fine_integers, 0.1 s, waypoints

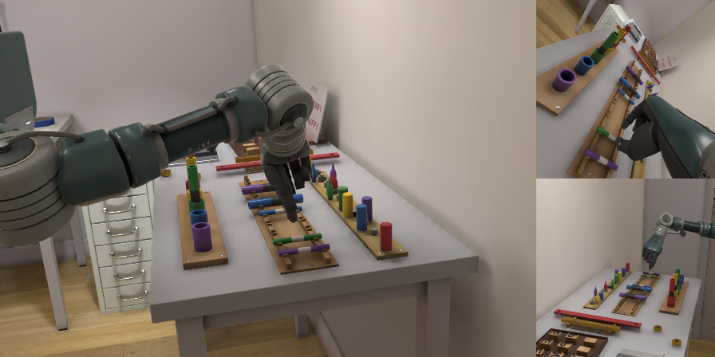R 579 -176 871, 20 4 -98, -11 99 1, 8, tips 15 30 124, 15 63 125, 6 44 74, -10 40 66, -22 39 59. Base. Camera 526 -985 1177, 3 95 -30, 100 -5 -7
57882,-17630,87082,-1531,29317,370,827,1515,3014,12427,1517,6330,12517,628,4351,7406,-986,4016,6591,-2163,3918,5916,0,0,0

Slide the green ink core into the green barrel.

58145,-17812,86479,-1895,28818,87,814,1512,3098,12372,1561,6267,12496,587,4378,7389,-987,4015,6602,-2126,3929,5928,15,52,4
